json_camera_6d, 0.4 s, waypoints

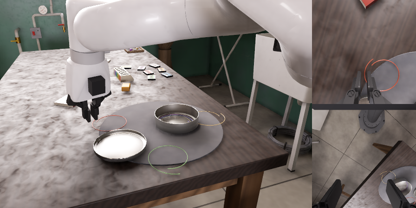R 345 -162 660, 1 91 42, -59 34 -73, 89. L -172 18 645, -11 82 56, 80 -26 54, 12. Camera 1155, -1 -91 -42
{"right": {"position": [0.345, -0.162, 0.660], "rotation": [0.811, 0.234, -0.537, -0.585, 0.344, -0.734], "gripper": 0.089}, "left": {"position": [-0.172, 0.018, 0.645], "rotation": [-0.585, -0.505, 0.635, 0.804, -0.255, 0.537], "gripper": 0.012}}

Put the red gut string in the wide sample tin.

{"right": {"position": [0.344, -0.162, 0.660], "rotation": [0.811, 0.234, -0.537, -0.585, 0.344, -0.734], "gripper": 0.089}, "left": {"position": [-0.173, 0.043, 0.655], "rotation": [-0.587, -0.498, 0.638, 0.803, -0.258, 0.537], "gripper": 0.012}}
